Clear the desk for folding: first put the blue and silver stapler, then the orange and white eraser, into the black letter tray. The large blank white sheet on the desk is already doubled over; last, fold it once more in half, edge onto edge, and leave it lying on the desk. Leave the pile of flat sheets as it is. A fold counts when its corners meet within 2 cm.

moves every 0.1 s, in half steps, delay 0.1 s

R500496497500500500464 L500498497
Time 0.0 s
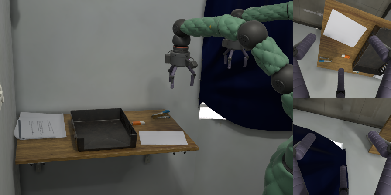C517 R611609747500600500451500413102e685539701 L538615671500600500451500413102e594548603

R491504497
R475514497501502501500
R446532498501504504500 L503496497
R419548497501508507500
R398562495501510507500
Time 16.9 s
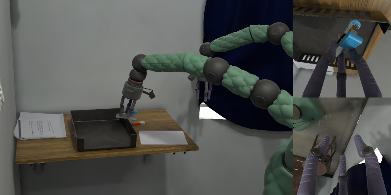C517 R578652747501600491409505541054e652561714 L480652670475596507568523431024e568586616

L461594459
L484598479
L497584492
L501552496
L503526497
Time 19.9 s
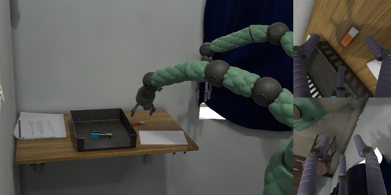C517 R578652747501600491409505541054e652561714 L499661715482578560594531487091e572588621

L501498496
hold
hold
hold
L499512510499502499500
L496528524
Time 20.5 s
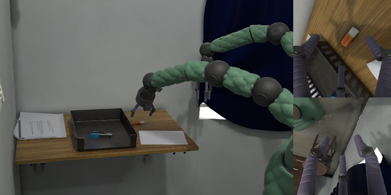C517 R578652747501600491409505541054e652561714 L499662715482578560594532487091e572588621

L493544538
L491550544497502500500
L491550541
L492546537
L495538528
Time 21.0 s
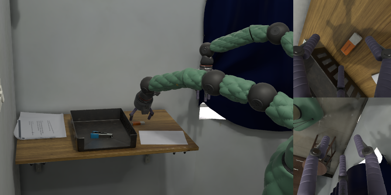C517 R578652747501600491409505541054e652561714 L497670722484579559594530485091e570600629

L496528521
L497516511
hold
hold
L503496497501500501470
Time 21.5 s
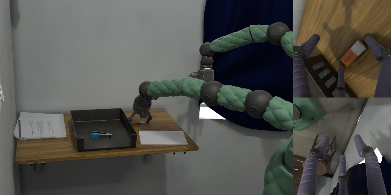C517 R578652747501600491409505541054e652561714 L495676727484579559594530485091e571611634

hold
hold
hold
hold
hold
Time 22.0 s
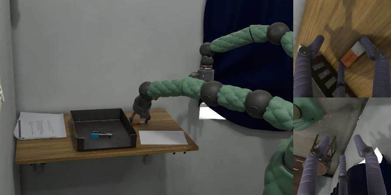C517 R578652747501600491409505541054e652561714 L495676727483579559594531485072e571611634

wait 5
L504496496
hold
hold
hold
L507474484
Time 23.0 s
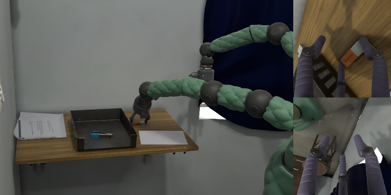C517 R578652747501600491409505541054e652561714 L495676727483579559594531485072e571611634

L511452472
L516418455
L521396439
L509390422
L492400402
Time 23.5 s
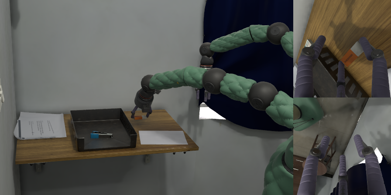C517 R578652747501600491409505541054e652561714 L497664720483578560594532486072e571597627

L465430387
L442456379
L427480375
L418490375
L415492372
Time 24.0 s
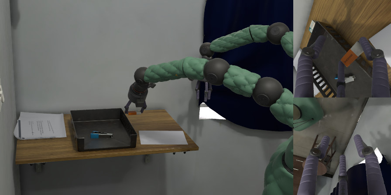C517 R578652747501600491409505541054e652561714 L489653698483579559594531485072e569584613

L417496374
L417504374
L421518381
L437552404
L457584433
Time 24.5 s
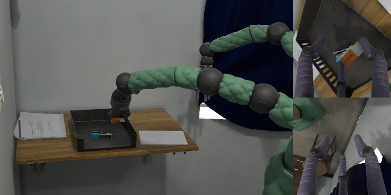C517 R578652746501600491409505541054e652561714 L470656672484579559594531485072e561594602

L477596461
L491588480
L499568493
L503550497
L503530497
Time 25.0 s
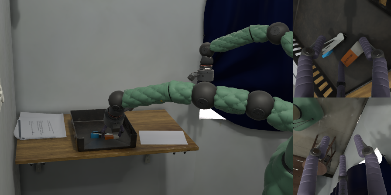C517 R578652746501600491409505541054e652561714 L467671667484579559594531485072e558604600

hold
hold
hold
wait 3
L504496501
L503496503
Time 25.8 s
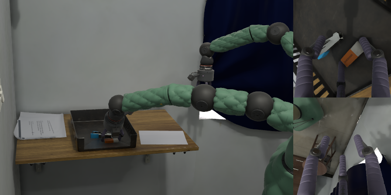C517 R578652746501600491409505541054e652561714 L467675667483579559594531485072e557606600

hold
L504496501
hold
hold
hold
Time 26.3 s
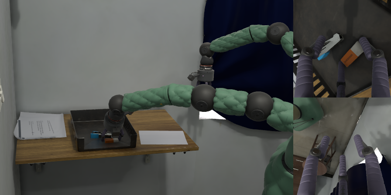C517 R578652747501600491409505541054e652561714 L467675668483579559594531485072e557606601

L503496497500500500518
hold
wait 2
L503496500
hold
hold
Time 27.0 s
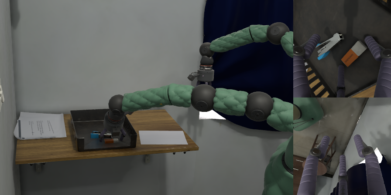C517 R578652746501600491409505541054e652561714 L467675668483579559594531485090e557606601

hold
L504496499
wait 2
R487500485500500500461 L508480486
R467506468 L512460470
R439512443 L516430449
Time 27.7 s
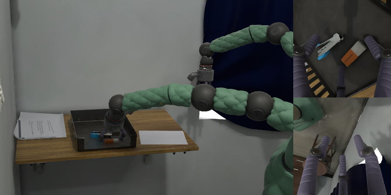C517 R577652746501600491409505541054e651561714 L468674667483579559594531485090e558606601

R416516426 L525412432
R400520413 L544406423503500500500
R392524405 L567416423504500499471
R390524401 L597444433508500500500
R389524399 L620472446511500503500
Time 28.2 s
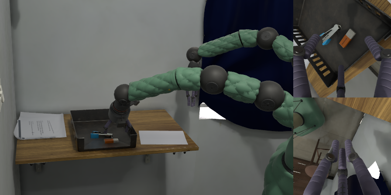C517 R559656730502600491409505541015e639567709 L475658654483578561594532486090e563586589

R387524401 L635496459514500503500
R387526401 L642510466516500504500
R389526402 L643516469516500504500
R389526402 L644520470514500503500
R396524406 L644520470514500503500
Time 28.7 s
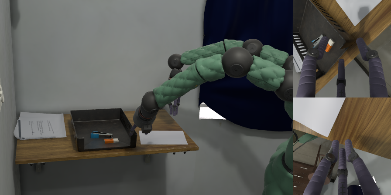C517 R537662711502600491409505541015e621579699 L501658646480570568593536490061e578566575

R406522416 L644520470514500503500
R427516434 L644520473516500504500
R451510452 L643518474516500504500
R474504472 L634518475514500503500
R490500487 L621514479513500504500
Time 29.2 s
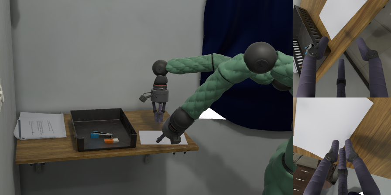C517 R520666696502600491409505541015e606597687 L529662640478562575592539495061e594560567

L593512482
L566508489507502501500
L538502495
L520500497
hold
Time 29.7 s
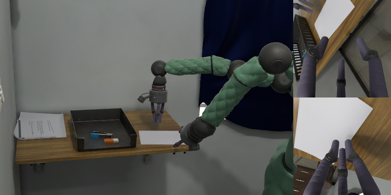C517 R519666695501600491409505541015e605600685 L544665638477558578591541497061e604560563

hold
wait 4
R506498503
R507498504
hold
hold
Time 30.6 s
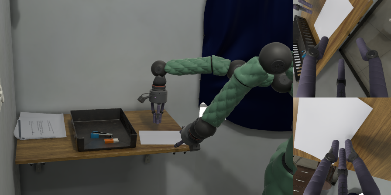C517 R519666696501600491409505541015e605600685 L544665637478558579591541496061e604560563

hold
R506514500
R504534499
R504550499
R504552499
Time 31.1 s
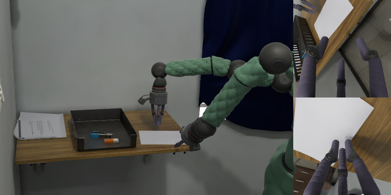C517 R519669696501600491409505541015e605600686 L544665637478558579591541496061e604560563

R506544500
R506534500
R504528501
R503524500
R503516500
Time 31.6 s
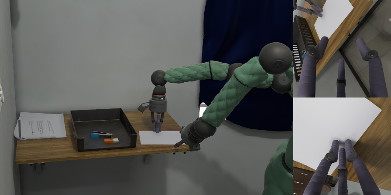C517 R519678696501600491409505541015e604604686 L544665637478558579591541496061e604560563

hold
hold
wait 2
R510504498500508500500
R514502497500516500500
R524502496500528500500
